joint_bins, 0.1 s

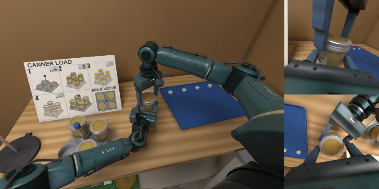R joints 71 50 -68 97 79 -100 34, 481 -263 158, -1 -1 -100, -17 99 0, 81. L joints 55 -12 -102 65 -48 -45 -66, 491 -273 112, 75 -67 0, -67 -75 0, 67. Torso joints 470. Base. Head -27 40. Camera 105 -39 547, 68 -35 -65, -46 -89 0

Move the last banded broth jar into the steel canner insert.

128 128 128 127 130 129 87 188 128 128 128 128 128 128 128 131 128 128 128 128 128 128
